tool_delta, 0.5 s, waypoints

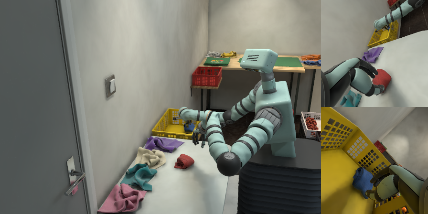R 168 919 2012, 9 96 26, 31 -27 91, 20, tips 13 23 104, 18 56 105, 4 55 105. L 173 745 1390, 1 100 1, 54 0 -84, 29, tips 13 -18 104, 18 -60 105, 3 -60 105. Base. Camera 997, -1 36 93, 100 3 0

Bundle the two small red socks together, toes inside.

R506494422521508457501t500500500i500500500m500500500 L500500500500500500501t500501500i500500500m500500500 B500500500
